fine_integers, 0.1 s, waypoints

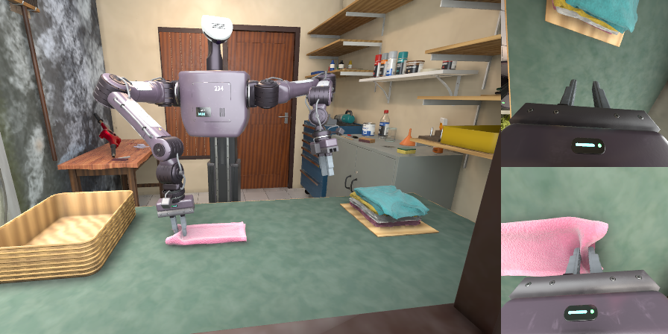R 463 -38 17, -2 8 -100, 23 -97 -8, 15. L 263 465 181, 21 19 -96, 89 37 27, 30. Base. Camera 1198 261 453, -96 -9 -27, -9 100 0
46316,-3767,1707,-30386,-3506,120,1476,26290,46483,18129,16723,25392,4263,3010,0,0,0

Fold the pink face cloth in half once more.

46165,-3101,1450,-30408,-3515,185,753,26357,46401,18077,16681,25393,4293,3010,18,-60,-3
